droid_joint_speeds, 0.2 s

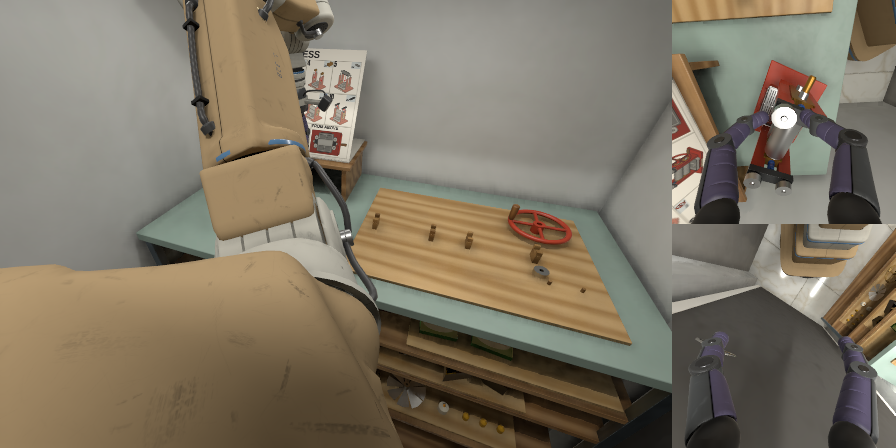R joints 161 17 -127 96 -77 61 64, 347 -215 298, 0 0 -100, 0 100 0, 126, tips 0 -74 146, 0 74 147. L joints 16 138 -61 72 -65 56 113, 65 721 207, 0 0 -100, -51 -86 -1, 36, tips 0 27 146, 0 -26 147. Torso joints 395. Base. Head 80 36. Camera 45 89 479, 14 79 -59, 99 -17 0

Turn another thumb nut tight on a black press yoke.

[0.00, 0.00, 0.00, 0.00, 0.00, 0.00, 0.00, 0.00, 0.000, 0.000, 0.000, 0.000, 0.000, 0.000, 0.17, -0.16, 0.27, -0.19, -0.59, -0.25, 1.31, 0.79, 0.000, -0.013, 0.000, 0.000, 0.013, 0.000, 0.000, 0.000, 0.000, 0.00, 0.00, 0.00]
